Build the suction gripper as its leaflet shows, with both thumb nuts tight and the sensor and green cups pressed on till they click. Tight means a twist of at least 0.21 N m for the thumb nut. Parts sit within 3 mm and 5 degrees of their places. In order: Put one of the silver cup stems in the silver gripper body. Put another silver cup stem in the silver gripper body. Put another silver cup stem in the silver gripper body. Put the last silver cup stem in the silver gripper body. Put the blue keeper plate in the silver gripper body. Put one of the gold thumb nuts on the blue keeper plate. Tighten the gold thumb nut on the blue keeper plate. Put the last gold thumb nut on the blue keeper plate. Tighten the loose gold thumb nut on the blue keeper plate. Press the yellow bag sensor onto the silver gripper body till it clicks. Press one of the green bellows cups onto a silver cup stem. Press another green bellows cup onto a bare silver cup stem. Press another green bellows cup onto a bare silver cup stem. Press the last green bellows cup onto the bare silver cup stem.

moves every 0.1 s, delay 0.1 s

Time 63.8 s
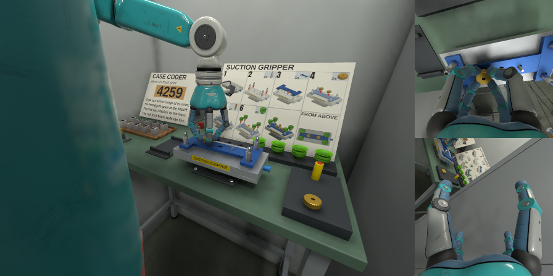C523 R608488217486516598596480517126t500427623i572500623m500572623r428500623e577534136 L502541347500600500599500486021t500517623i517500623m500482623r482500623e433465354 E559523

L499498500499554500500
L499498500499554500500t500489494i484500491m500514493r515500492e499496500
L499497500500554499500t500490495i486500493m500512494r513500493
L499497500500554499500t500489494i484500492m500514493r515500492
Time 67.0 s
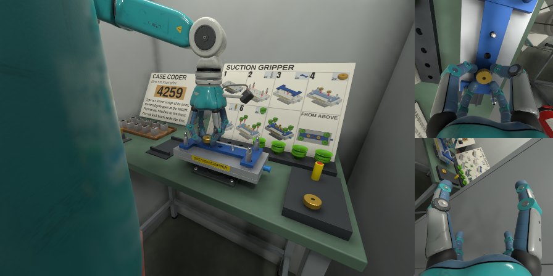C523 R608488217486516598596480517126t500427623i572500623m500572623r428500623e577534136 L502541347500600500562500421036t500524623i524500623m500475623r476500623e433465354 E559523

L499499499500446501500
L499499500501446501500
L500498500501446500500e501496499
L500498499501446500500
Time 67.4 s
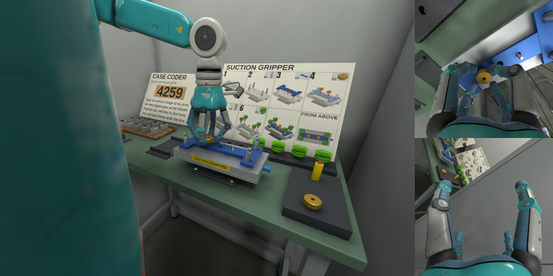C523 R608487217486516598596480517126t500427623i572500623m500572623r428500623e578534136 L502540347500600500600500492036t500524623i524500623m500475623r476500623e433464354 E559523

L500498500500446500500
L499498500500446500500
L499498500501446501500
L499498500501446501500
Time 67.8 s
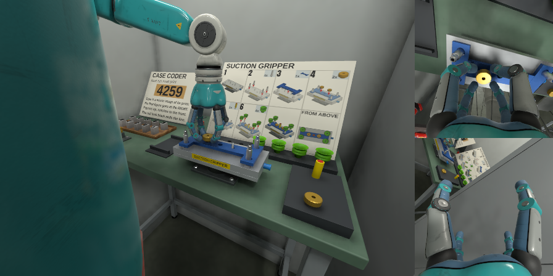C523 R608487217486516598596480517126t500427623i572500623m500572623r428500623e578533136 L502540347500600500575500567036t500524623i524500623m500475623r476500623e433464354 E559523

L500499500500446500500
L500499500500446500500
L499498500501445500500
L499498499501446501500t500496500i496500500m500503500r503500500
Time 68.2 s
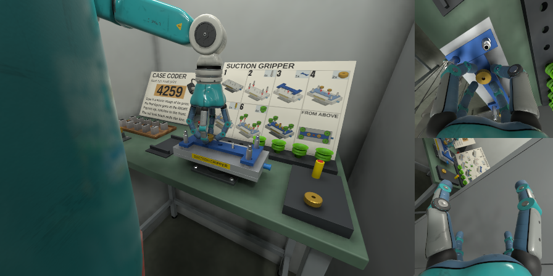C523 R608487217486516598596480517126t500427623i572500623m500572623r428500623e578533136 L502540347500600500512500599036t500524623i524500623m500475623r476500623e433464354 E559523

L499498499500446501500t500495500r504500500
L500499500500446500500t500495500i496500500m500504500
L500499500501446500500t500495500i495500500m500504500r504500500
L500498500501453500500t500495500m500504500r504500500e501497500
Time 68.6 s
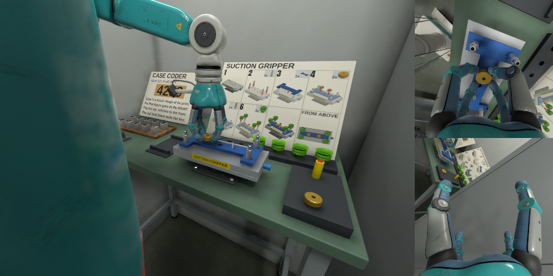C523 R608487217486516598596480517126t500427623i572500623m500572623r428500623e578534136 L502540347500600500428500570027t500519623i520500623m500479623r479500623e433465354 E559523

L500498499500492500500t500497500i495500500m500504500r504500500
L500498499499532500500t500501500i499500500m500504501r504500501
L500498499499550500500t500498499m500499500r501500500
L500498500500554499500t500492496i492500496m500506496r508500496
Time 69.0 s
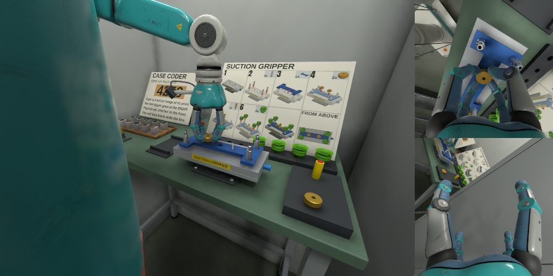C523 R608487217486516598596480517126t500427623i572500623m500572623r428500623e578534136 L502540347500600500449500586024t500519624i519500624m500481624r482500624e433464354 E559523

L499499500500554499500t500486494i484500492m500514493r515500492
L499498500500554500500t500484492i479500489m500519490r519500489
L500498499500554500500
L500498499499554500500i481500490
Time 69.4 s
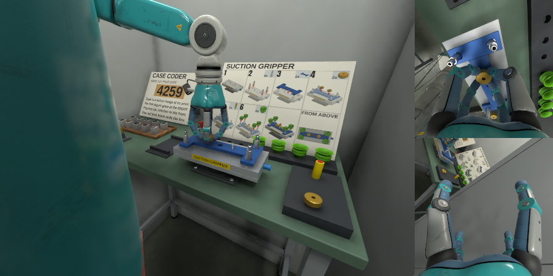C523 R608487217486516598596480517126t500427623i572500623m500572623r428500623e578534136 L502540347500600500527500596021t500516623i517500623m500482622r483500622e433465354 E559523

L499497499499554499500
L499497500499554499500e500495499
L499498500500554500500
L499497500500554500500
